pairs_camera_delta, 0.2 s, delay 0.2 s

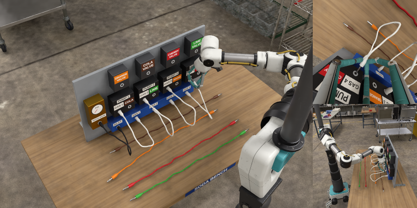R 200 -99 1930, -13 55 83, -75 49 -45, 9, tips 0 -12 199, 6 9 196, -3 9 197. Base. Camera 1492, -1 -69 -73

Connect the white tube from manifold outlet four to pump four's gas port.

position x=-5 y=-7 z=+2 rotation rx=+0.1 ry=+0.0 rz=+0.0 grip=+12 thumb thumb_x=+0 thumb_y=+25 thumb_z=-10 index index_x=-20 index_y=-17 index_z=-11 middle middle_x=+22 middle_y=-20 middle_z=-14 | base forward=+0 left=+0 turn_left=+0.0
